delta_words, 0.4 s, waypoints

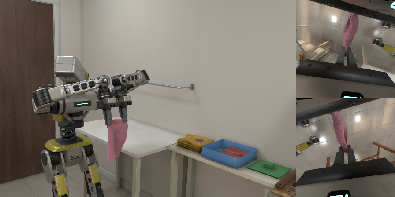R -186 336 1287, 18 97 -19, 67 -26 -69, 12. L -113 336 1360, 19 96 -19, -67 27 69, 8. Base. Camera 649, 1 16 99, 100 -4 0

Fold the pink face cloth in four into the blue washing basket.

R right 1 down 1 near 1 tipaway 0 close 4 L right 1 down 1 near 1 tipaway 0 close 2 B498500512
